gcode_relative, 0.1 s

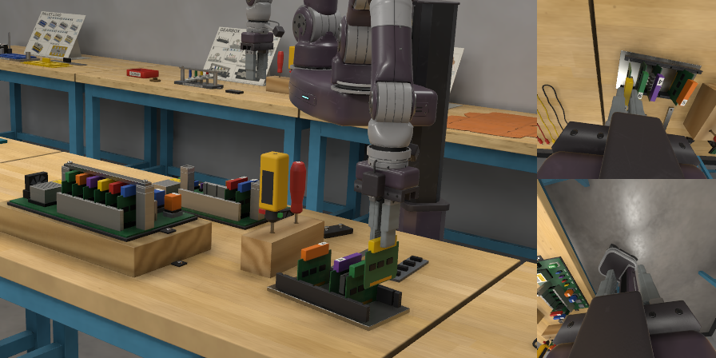R 156 -475 1130, 0 0 -100, -75 -66 0, 40. L 157 632 1001, 0 1 -100, 55 -83 -1, 11. Base. Camera 624 1849 1415, -21 -95 -24, -98 21 4

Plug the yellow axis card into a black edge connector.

T2 G91 G1 X1.5 Y-4.4 Z26.8 A0.0 B0.0 C0.0 S0.0
